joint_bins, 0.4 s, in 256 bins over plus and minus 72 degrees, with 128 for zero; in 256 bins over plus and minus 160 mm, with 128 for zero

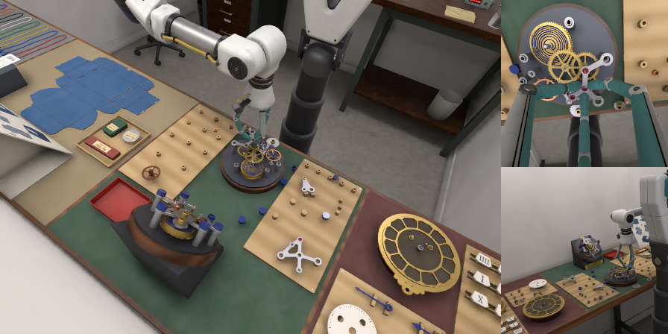R joints 62 38 -88 124 -116 90 36, 301 -61 938, -1 0 -100, -66 -75 0, 10, tips 0 -12 198, 11 6 198, -9 5 198. Torso joints 504. Camera 827 175 1547, -56 -25 -79, -50 86 8

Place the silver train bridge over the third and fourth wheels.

128 126 126 131 121 131 132 0 128 128 128 128 128 128 128 129 129 128
